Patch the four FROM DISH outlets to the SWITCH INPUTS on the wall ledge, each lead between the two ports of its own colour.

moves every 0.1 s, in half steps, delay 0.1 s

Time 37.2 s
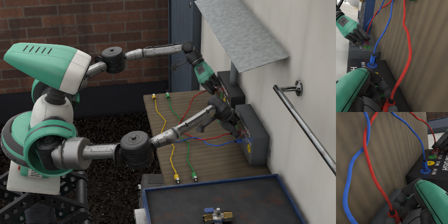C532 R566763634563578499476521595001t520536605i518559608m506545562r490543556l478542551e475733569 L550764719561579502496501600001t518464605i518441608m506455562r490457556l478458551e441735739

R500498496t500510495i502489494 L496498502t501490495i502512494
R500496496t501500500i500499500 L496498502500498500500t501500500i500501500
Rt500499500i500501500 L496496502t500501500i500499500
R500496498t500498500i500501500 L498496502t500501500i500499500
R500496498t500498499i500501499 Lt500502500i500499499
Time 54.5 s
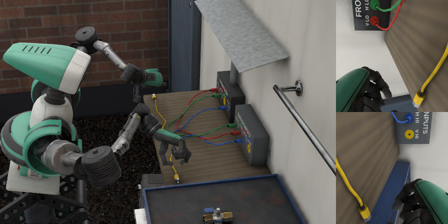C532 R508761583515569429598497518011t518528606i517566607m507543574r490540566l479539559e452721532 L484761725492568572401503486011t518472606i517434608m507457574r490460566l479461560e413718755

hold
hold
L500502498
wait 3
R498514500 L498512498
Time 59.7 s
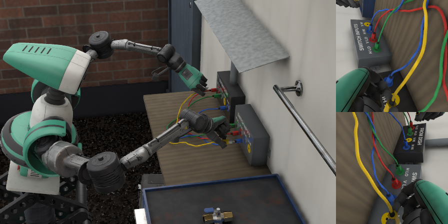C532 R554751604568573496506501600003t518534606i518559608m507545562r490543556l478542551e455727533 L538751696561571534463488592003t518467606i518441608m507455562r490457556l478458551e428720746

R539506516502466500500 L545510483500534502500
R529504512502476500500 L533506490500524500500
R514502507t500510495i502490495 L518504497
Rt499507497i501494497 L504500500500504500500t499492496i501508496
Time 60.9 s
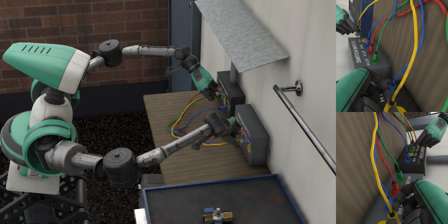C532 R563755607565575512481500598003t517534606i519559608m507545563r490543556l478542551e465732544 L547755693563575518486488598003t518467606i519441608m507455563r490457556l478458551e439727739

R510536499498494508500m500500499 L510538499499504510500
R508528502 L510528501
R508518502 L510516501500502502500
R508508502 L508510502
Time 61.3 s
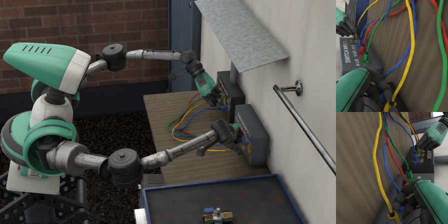C532 R565762608561578514478500598003t517534606i519559608m507545562r490543556l478542551e467735547 L550762693559579516490488599003t518467606i519441608m507455563r490457556l478458551e443730735

R506502500 L504504502
Re498494500
Le498492500
R498498500
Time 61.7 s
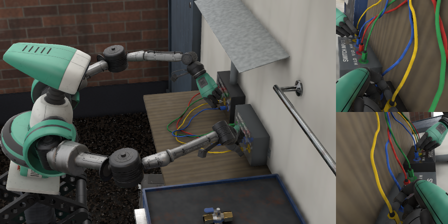C532 R566763608561578514478500598003t517534606i519559608m507545562r490543556l478542551e468735549 L551764693559579516490488599003t518467606i519441608m507455563r490457556l478458551e444731735

hold
hold
hold
R502500500500502500500 L504498500500496500500
R504500502500504502500 L506498500500494498500
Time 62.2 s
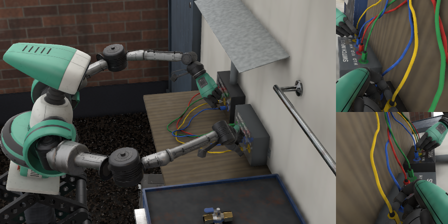C532 R566763608561578514478500598003t517534606i519559608m507545562r490543556l478542551e468735548 L551763693559579516490488599003t518467606i519441608m507455563r490457556l478458551e444730734

R506500502500504502500 L508498500500494498500
R508500502 L508500502
R510500501 L508500502
R510500503 L510500501
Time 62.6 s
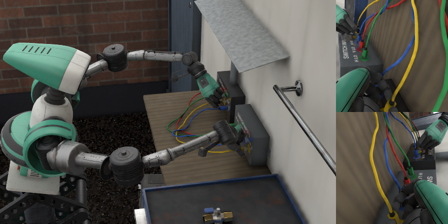C532 R567763608561578512480500598003t517534606i519559608m507545562r490543556l478542551e469734550 L552763693559579518487488598003t518467606i519441608m507455563r490457556l478458551e444730734

Lt501488494i502512494
Rt501512494i502488494 L506500502t501486492i502514493
Rt501514492i502486492 Lt501484491i502515492
Rt501517491i502485491 Lt500481489i501517490
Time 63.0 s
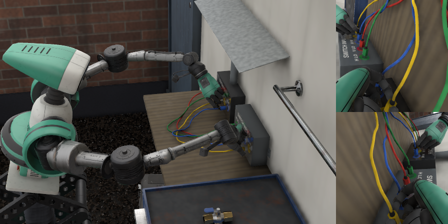C532 R568763608561578512480500598003t518534606i520558608m507545562r490543556l478542551e469735551 L553763693559578518487488598003t519466606i520442608m507455563r490457556l478458551e445730733

Rt501519489i501483489 Lt501480488i503518488
Rt502520488i502482488 Lt501479488i504520487
Rt502521487i503480487
hold
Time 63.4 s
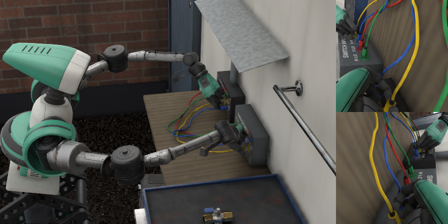C532 R568763608561578512480500598002t518534606i519558608m507545562r490543556l478542551e470735551 L553764693559579517487488598002t519466606i519441608m507455563r490457556l478458551e445730733

hold
R504500500 L504498504500502500500
R508500500 L506498504500504500500
R510500499500498500500 L510498505500506500500
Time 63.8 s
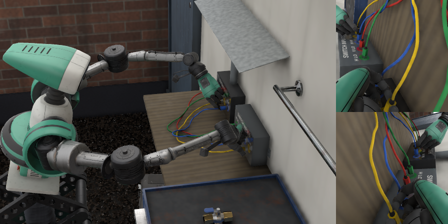C532 R568763608561578512480500598002t518534606i519558608m507545562r490543556l478542551e470735551 L553763693559579517487488598002t519465606i519441608m507455563r490457556l478458551e445730733

R512500499500496498500 L512500505500508500500
R514500501500492498500 L514502507500508500500
R516500499500492500500 L514502507500508500500
R520500499500492500500 L517502509500508500500
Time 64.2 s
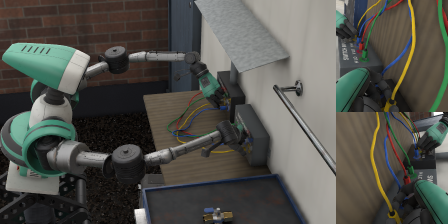C532 R569763608561578514477500597002t519535606i520559608m507545562r490543556l478542551e471735554 L553763693560579514493488599002t520465606i519441608m507455563r490457556l478458551e447732731

R520502499500492500500 L519502509500508500500
R520502501500494500500 L521502509
R520502499502496500500 L520504507500504500500
hold
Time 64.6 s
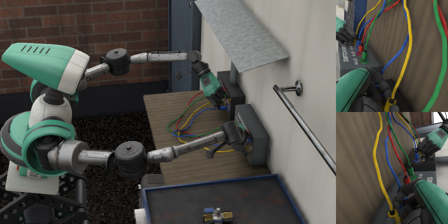C532 R570763608560578518472500596001t520535605i520559608m507545562r490543556l478542551e473736559 L555763694561579511498488599002t521465605i519441608m507455563r490457556l478458551e448733728

R518502499 Lt498482489i504521486
hold
hold
hold
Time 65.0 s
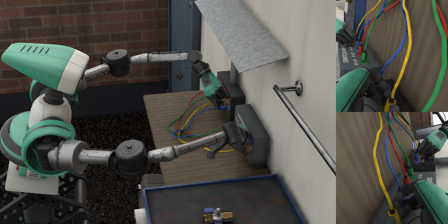C532 R570763608559578519470500596001t521536605i520559608m507545562r490543556l478542551e473736560 L555763694561579510500488599001t521465605i518441608m507455563r490457556l478458551e449733727

hold
R518502499500500500500t499519489i503479486
hold
hold
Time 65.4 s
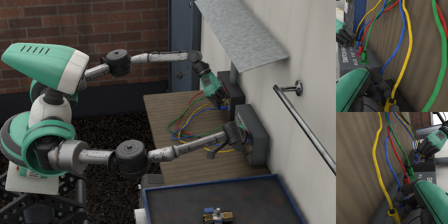C532 R570763608559578519470500595001t521536605i519559608m507545562r490543556l478542551e473736560 L555763694561579510500488599001t521465605i518441608m507455563r490457556l478458551e449733727

hold
hold
hold
Lt497482489i505521485
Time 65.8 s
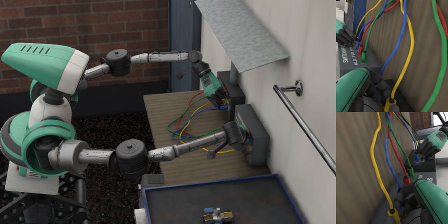C532 R570763609559578519470500595001t521536604i519559608m507545562r490543556l478542551e473736561 L555763694561579510500488599001t521465605i518441608m507455563r490457556l478458551e449733727

hold
R514502497500504500500 L512502507500496498500
R506500496500508500500 L506500506500492498500
R498500496500508500500 L500500504500490500500
R494500494500506500500 L498500504
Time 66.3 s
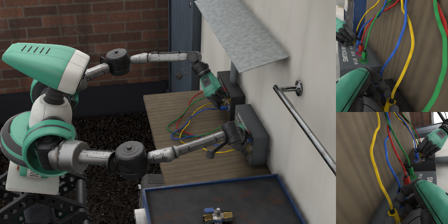C532 R570763608560578517472500596001t521536605i519559608m507545562r490543556l478542551e473736559 L555763694561578512497488599002t521465605i518441608m507455563r490457556l478458551e448733729

R494500494 L496500504
hold
L498498504
hold
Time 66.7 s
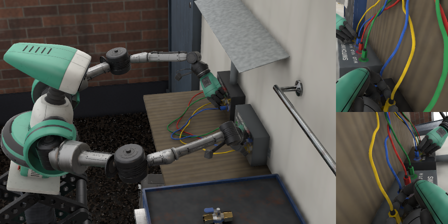C532 R570763608560578516474500597001t519536605i518559609m507545562r490543556l478542551e471736555 L555764694560579513495488599002t519465605i518441608m507455563r490457556l478458551e447732730

hold
R498496498t501510495i502488494 Lt499490495i503512493
Rt501500500i500499500 L498496502t501500500i500501500
R498494496t500499500i500501500 L498494502t500501500i499499500
R498494496t500499499i500501499 Lt500502500i498499500
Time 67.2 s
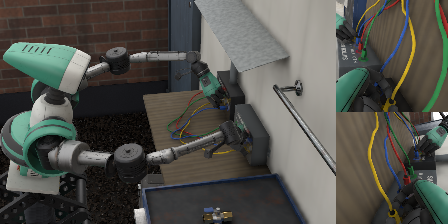C532 R569763608560578516474500597002t519535606i518560609m507545562r490543556l478542551e471736555 L554763694560579513495488599002t519465606i520441609m507455563r490457556l478458551e447732730

Rt500498500i500501499 L500494500t500502500i499499499
R498494500t500497500i500501499 L500492500t500503501i500498499
R496482500t499494501i499505498m500499504r500499504l500499503 L496482500t499506501i499494499m500501504r500502504l501502502
R490468501t499496501m500498507 L488470503t498503500i499495499m500500506r500501503l500501503
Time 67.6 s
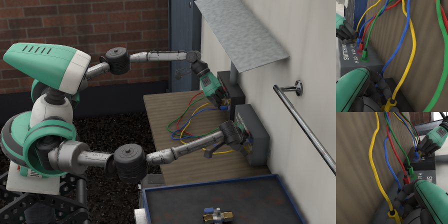C532 R569763608560578516474500597006t519533605i518563609m507545562r490543556l478542551e471735555 L554763694560579513495488599007t519468606i518438609m507455563r490457556l478458551e447732730

R476448501500502498500m500499508r500498507l501498506e489476479 L476450507498498498500m500500506r500502507l501502506
R462432504500504496500i500500499m500500506l500499503e476466461 L461432512494496494500t499500500i500500499m500500506r500500504l500501504e466468538
R441412511502510494500i500499500m500500505r499501503l500500503e463458444 L439412526489490491500i500501500m500501505r500500504
R425400516502512492500r500500502l500500502e454458439 L420400537487488489500r500500502l500500502
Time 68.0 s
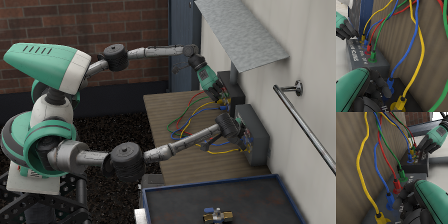C532 R565754608561577515475500597011t518529606i517567607m507543571r490541563l478540556e469731551 L551754695561578513493489599012t517471606i517433608m507455570r490459562l479460556e443728734

R419406519502512492500r500500502e455464446 L412406543487488489500i500501500r500500502
R425422518500508494500r500499502e462472460 L420422541489492491500m500500501l500500502
R441442515500506496500l501500501e470474474 L438444534492494494500r500501501
R455456513r500499501 L453458527r500501501
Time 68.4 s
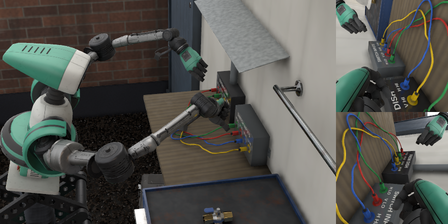C532 R551735612567574511483501598011t518529606i517566608m507543574r490541565l478540558e460724540 L535736703567574512485498599011t517472607i517434608m507456574r490459564l478460558e427723748

R474476507 L471476516r500501501l501501501
Rl500499501
hold
hold
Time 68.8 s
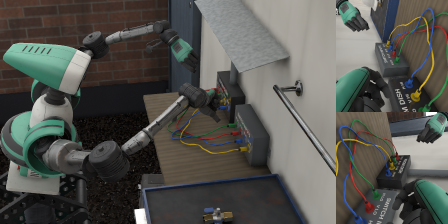C532 R544729613567573510484501599011t518529606i517566608m507543574r490540566l479540559e457721538 L528730706567573511484500599011t517472607i517434608m507456574r490460566l479461560e422723752

hold
hold
hold
hold
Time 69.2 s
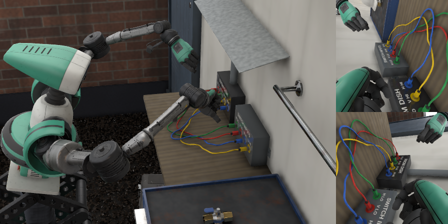C532 R545729613567573511484501599011t518529606i517566608m507543574r490540566l478539560e457721538 L528730706567573511484500599011t517472607i517434608m507456574r490460566l479461560e422723752

hold
hold
hold
hold
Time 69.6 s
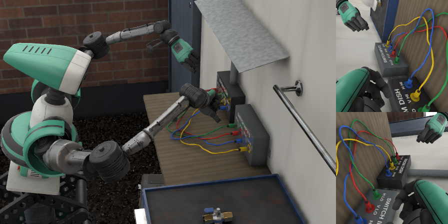C532 R545729613567573511484501599011t518529606i517566608m507543574r490540566l478539560e457721538 L528730706567573511484500599011t517472607i517434608m507456574r490460566l479461560e422723752

hold
hold
hold
hold
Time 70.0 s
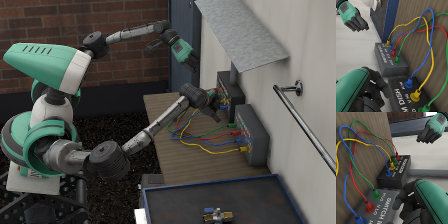C532 R545729613567573511484501599011t518529606i517566608m507543574r490540566l478539560e457721538 L528730706567573511484500599011t517472607i517434608m507456574r490460566l479461560e422723752

done
